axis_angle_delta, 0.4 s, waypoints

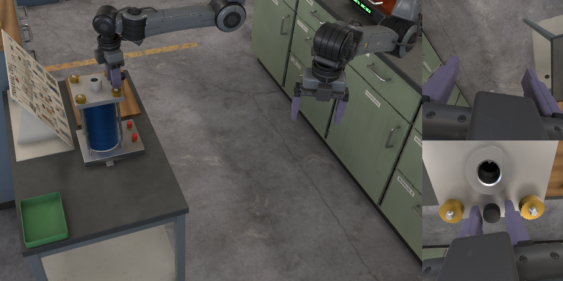R 174 -649 268, 0 0 -100, -82 -57 0, 35. L 461 -55 431, 0 0 -100, 0 -100 0, 94. Base. Camera 1428 -233 1191, -74 -6 -67, -11 99 4

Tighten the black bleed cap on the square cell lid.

right position: -0.1 0.0 0.0; rotation: 0.00 -0.01 1.00 50.5
left position: 0.0 0.0 0.0
base: 0.0 0.0 0.0
